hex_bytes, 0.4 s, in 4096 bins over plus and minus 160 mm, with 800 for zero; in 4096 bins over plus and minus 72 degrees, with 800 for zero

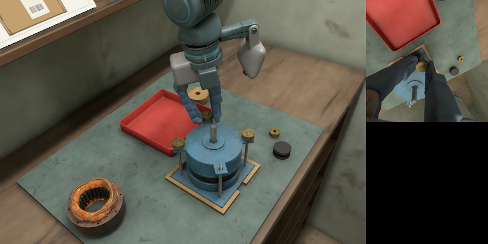R 37 424 496, 13 99 2, 98 -13 12, 23. Camera 545, -4 66 75, 100 6 0

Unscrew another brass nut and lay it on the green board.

84C7E97FC7F986A4D6FFF
